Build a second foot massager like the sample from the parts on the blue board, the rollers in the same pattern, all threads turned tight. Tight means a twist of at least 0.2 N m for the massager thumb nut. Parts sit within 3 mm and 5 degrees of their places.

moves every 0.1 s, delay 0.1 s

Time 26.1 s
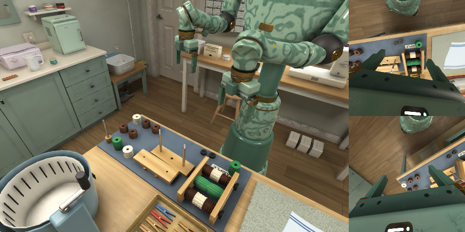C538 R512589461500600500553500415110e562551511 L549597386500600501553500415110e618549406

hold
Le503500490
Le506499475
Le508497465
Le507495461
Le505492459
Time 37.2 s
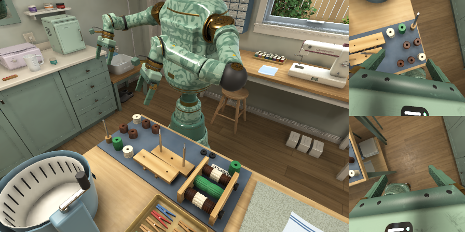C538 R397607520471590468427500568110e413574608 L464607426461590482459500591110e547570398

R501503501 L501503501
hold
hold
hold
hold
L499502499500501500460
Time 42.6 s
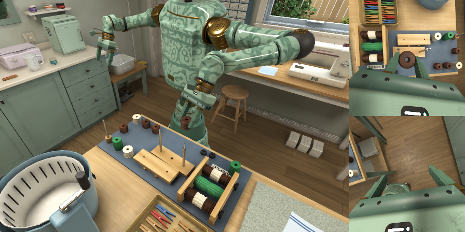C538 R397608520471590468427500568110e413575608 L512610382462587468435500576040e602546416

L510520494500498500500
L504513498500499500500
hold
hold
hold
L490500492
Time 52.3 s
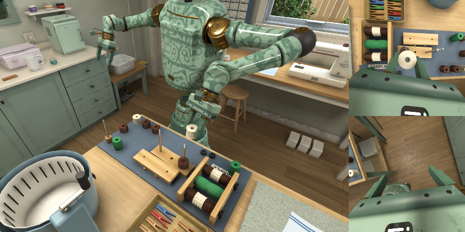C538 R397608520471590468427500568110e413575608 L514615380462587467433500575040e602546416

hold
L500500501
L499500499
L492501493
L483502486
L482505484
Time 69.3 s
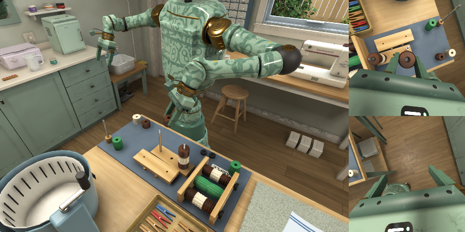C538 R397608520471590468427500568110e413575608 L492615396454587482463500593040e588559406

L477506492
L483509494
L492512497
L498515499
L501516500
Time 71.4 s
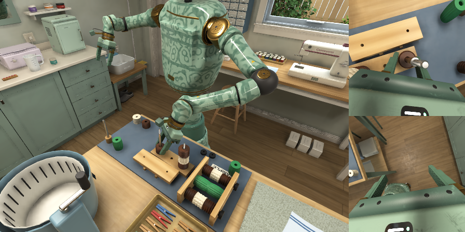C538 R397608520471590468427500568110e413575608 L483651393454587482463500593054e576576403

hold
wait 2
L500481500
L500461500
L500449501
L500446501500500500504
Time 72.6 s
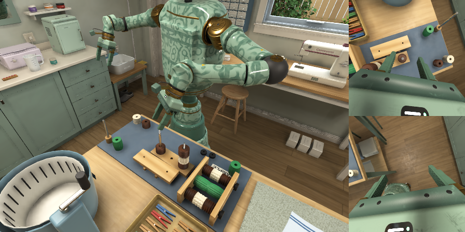C538 R397608520471590468427500568110e413575608 L481615397454587482465500594058e578565402

L476517538500507500500
L474525542500508500500
L474527544500508500500
L474527544500508501500
L474527544501508501500
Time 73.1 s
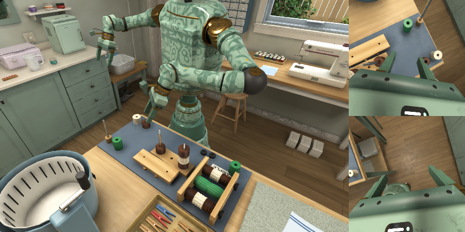C538 R397608520471590469427500568110e413575608 L467627419452587489479500598058e561577400

L475527544501508500500
L475526543500508500500
L475526543500507500500
L477524540500507500500
L482519532500506500500
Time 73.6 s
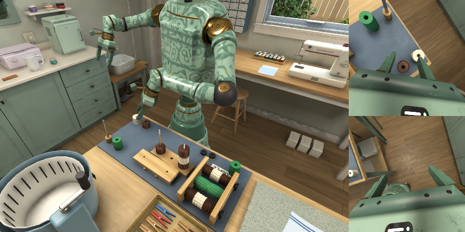C538 R397608520471590469427500568110e413575608 L453642442451587497493500600058e541591406

L487513522500504501500
L493507512500502501500
hold
hold
hold
hold
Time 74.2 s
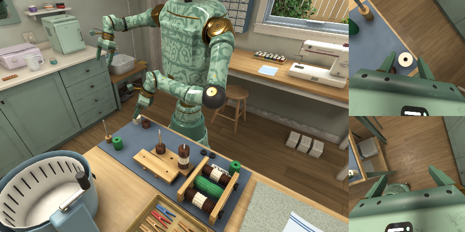C538 R397608520471590468427500568110e413575608 L449646448451587498497500600058e536595408

hold
L501511500
L502522499
L501522499
L501515500
L501507501
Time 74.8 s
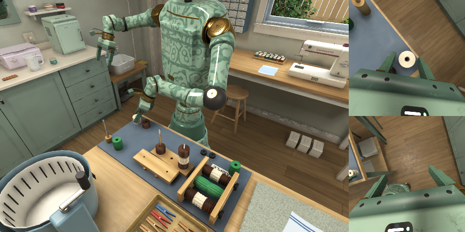C538 R397608520471590469427500568110e413575608 L450653448451587498496500600058e538598410

L500503501500500500460
L500501500500500500460
L500501500500500500460
hold
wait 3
L503485497
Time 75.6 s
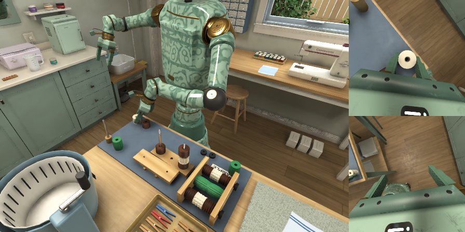C538 R397608520471590468427500568110e413575608 L450655448450587498497500600041e538599410

L507468492500499500500
L514460484500497500500
L521462476500495500500
L526467469500494500500
L529473464500493500500
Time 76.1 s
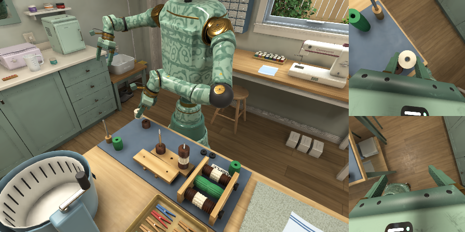C538 R397608520471590468427500568110e413575608 L457638440450587496491500600041e547587403

L531478462500492500500
L532479461500492500500
L532480462500493499500
L532481462500493499500
L532481461500492500500
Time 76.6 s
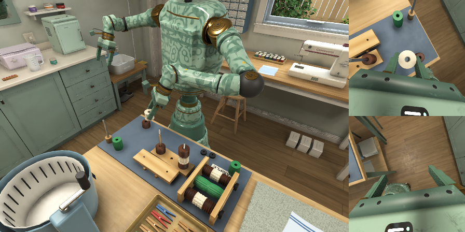C538 R397608520471590468427500568110e413575608 L474627420452587489478500598041e570572400

L532481461500492500500
L531481463500493500500
L528483466500493500500
L522486473500495500500
L516490481499496499500
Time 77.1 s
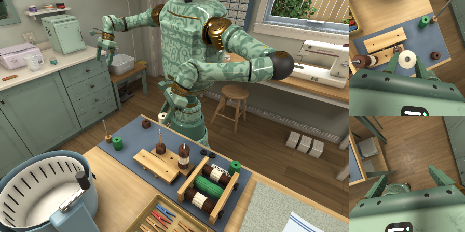C538 R397608520471590468427500568110e413575608 L490617400453587483465500594041e588559406

L509495490
L503498497500499500500
hold
hold
L489501496
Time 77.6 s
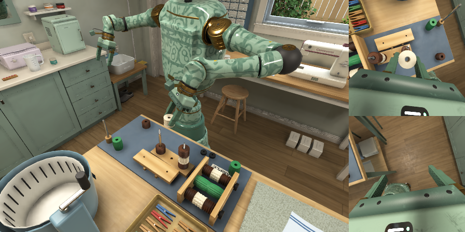C538 R397608520471590468427500568110e413575608 L493615396454587481462500593041e590557407

L478502492
L476504492
L482507494
L491511497
L498515499
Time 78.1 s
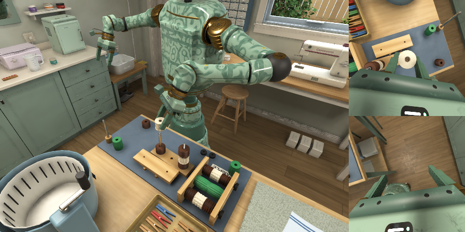C538 R397608520471590469427500568110e413575608 L483618393454587482462500593041e581564403

L500517500
L500517500
L500522500
L500528500
L500532501
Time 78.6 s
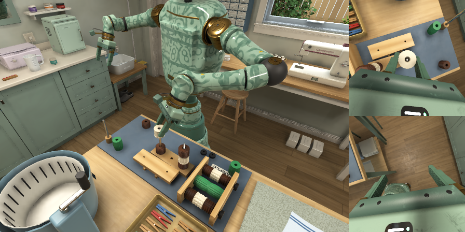C538 R397608520471590468427500568110e413575608 L483629393454587481462500593041e579568402

L500531500
L500524500
L501516500
L501508501
hold
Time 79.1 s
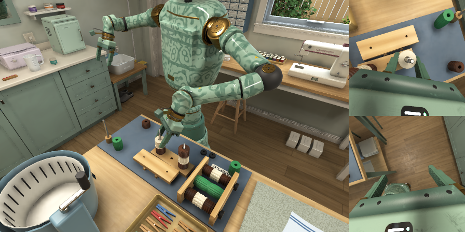C538 R397608520471590468427500568110e413575608 L483642393454587481462500593041e578572403

hold
L500500500500501500514
hold
L500500500500500500500
hold
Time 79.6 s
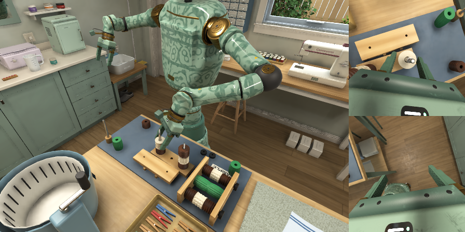C538 R397608520471590469427500568110e413575608 L483642393454587482463500593055e578572403

hold
hold
L500481500
L500463500
L500452500
L500450502
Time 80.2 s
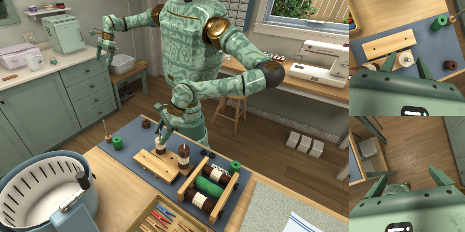C538 R397608520471590468427500568110e413575608 L483629393454587481463500593055e580567403

L497456507500500499500
L493468515501500497500
L487487528502500495500
L482503539503500494500
L480513545503500493500e459516492
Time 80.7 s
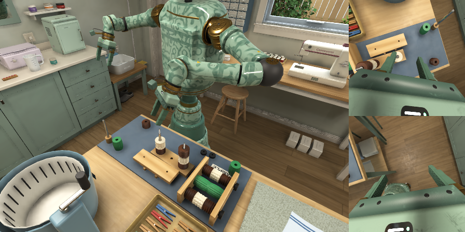C538 R397608520471590469427500568110e413575608 L478617404460590484463500593055e572568400

L480516547503500493500
L480517547502500493500
L480518547503500493500
L480521545503500494500
L483526542503500494500
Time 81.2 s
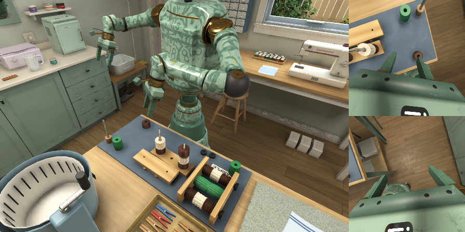C538 R397608520471590469427500568110e413575608 L467627429472595489463500593055e545578400

L488534530502500495500
L493540517
L498536507
L500527502
L501514500500500500500
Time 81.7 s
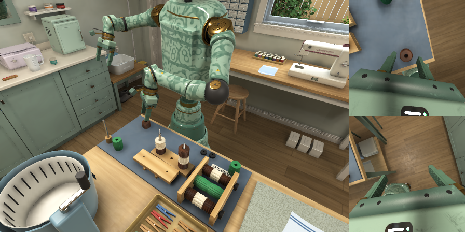C538 R397608520471590469427500568110e413575608 L463645438476597490463500593055e537588405

hold
hold
hold
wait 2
L500512500
L500523500
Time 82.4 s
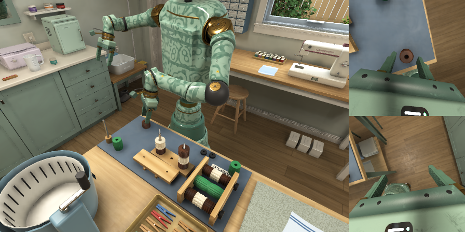C538 R397608520471590468427500568110e413575608 L463646438476597490463500593055e537590405

L500522500
L501515500
L501507500
L500503500500500500460
L500501500500500500460
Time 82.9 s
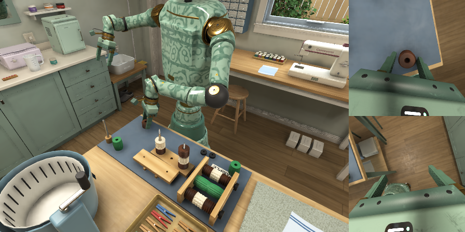C538 R397608520471590468427500568110e413575608 L463655438476597490463500593050e538593407

L500501500500500500460
hold
hold
L502484498
L504466495
L507456490
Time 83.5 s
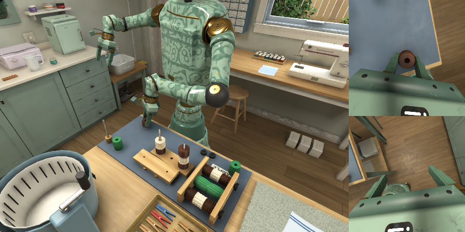C538 R397608520471590468427500568110e413575608 L464648437476597490463500593040e539589405

L512454483
L517457476
L521461470
L524468465
L527473462
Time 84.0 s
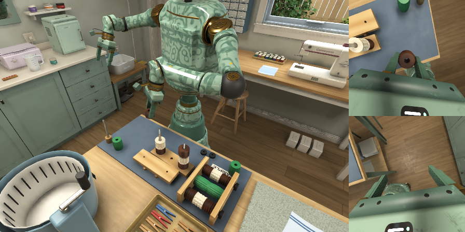C538 R397608520471590468427500568110e413575608 L473627423476597490463500593040e552575399

L528478460
L528482459
L528485459
L527487462
L521490470
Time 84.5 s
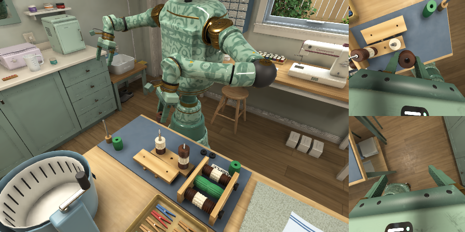C538 R397608520471590468427500568110e413575608 L488618402476597491463500593040e573565400

L514493479
L508496489
hold
hold
hold
L489500497
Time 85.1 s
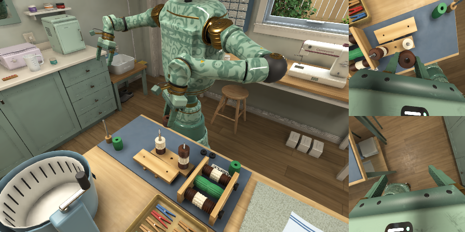C538 R397608520471590468427500568110e413575608 L492616396476597490463500593040e578563401

L479501493
L479505493
L485509494
L493512497
L498514499
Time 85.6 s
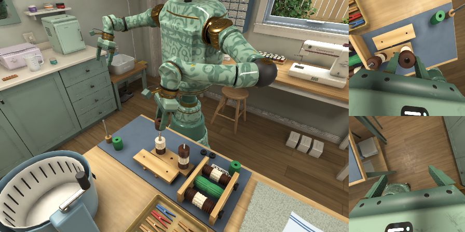C538 R397608520471590469427500568110e413575608 L484619393476597491463500593040e569567399

L500515500
L500516501
L501520501
L501523500
L500520500
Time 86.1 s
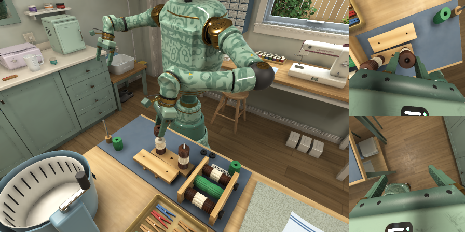C538 R397608520471590468427500568110e413575608 L484628393476597490463500593040e569570400

L500513500
L500506501
hold
hold
L500500500500500500514
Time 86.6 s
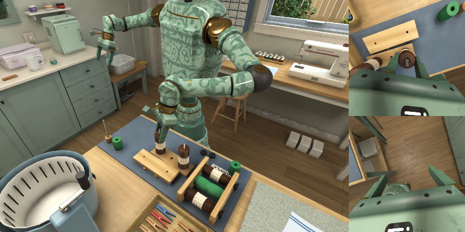C538 R397608520471590468427500568110e413575608 L484633393476597490463500593040e569572400

hold
hold
hold
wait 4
L500484500
L499470501
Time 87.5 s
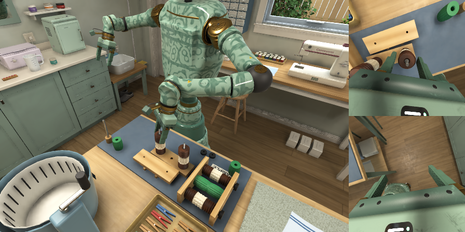C538 R397608520471590468427500568110e413575608 L484633393476597490463500593054e569571400

L493471503
L485480506
L471490509
L458497513
L452499516
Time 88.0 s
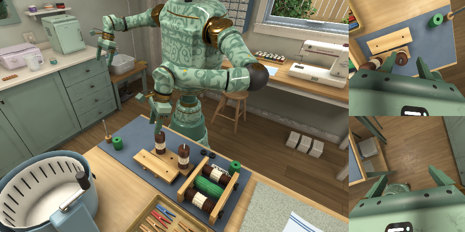C538 R397608520471590469427500568110e413575608 L474622396476597490463500593054e557572398

L451499516500500500476
L452499516
L452499516
L451499516
L451499516
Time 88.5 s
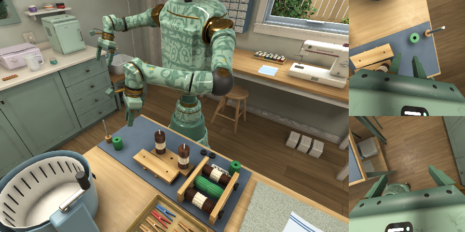C538 R397608520471590469427500568110e413575608 L448622404477597491463500593030e529575402

L453499516
L457500514
L466499511
L476499508
L488500504
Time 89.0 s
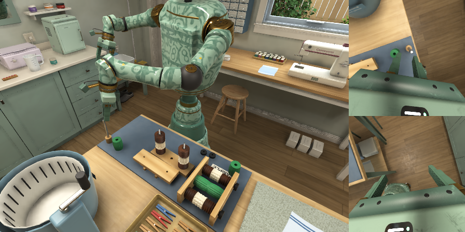C538 R396608520471590469427500568110e413575608 L425622412477597491463500593030e509574411

hold
hold
hold
L500499500
hold
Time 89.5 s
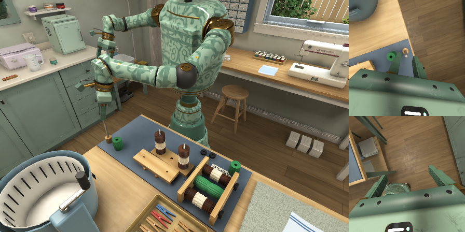C538 R397608520471590468427500568110e413575608 L423622412476597491463500593030e508575412

L500505500
L499517499
L499522499
L500518499
L500510500
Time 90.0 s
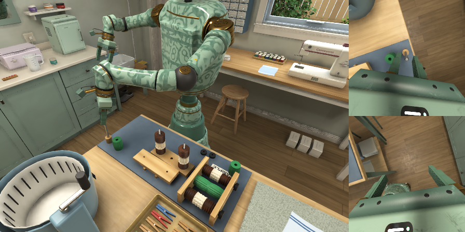C538 R397608520471590469427500568110e413575608 L423629412477597491463500593030e508578413

hold
L500501500500500501470
L500501500
Le500497498
hold
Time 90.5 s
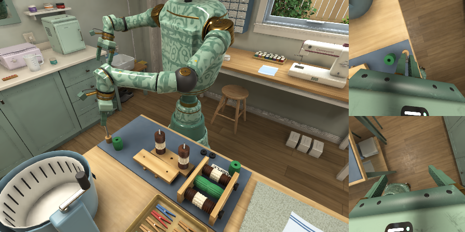C538 R397608520471590468427500568110e413575608 L423631412476597491463500593009e508579413

hold
hold
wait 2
L502482500
L504464499
L511453497
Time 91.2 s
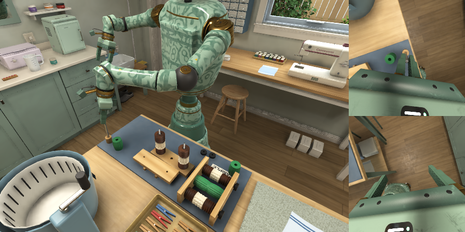C538 R396608520471590468427500568110e413575608 L423624412475596491463500593009e509575411

L519452493500499499500
L529456489500498499500
L538464486500497500500
L545473483500497500500
L549479482500497499500
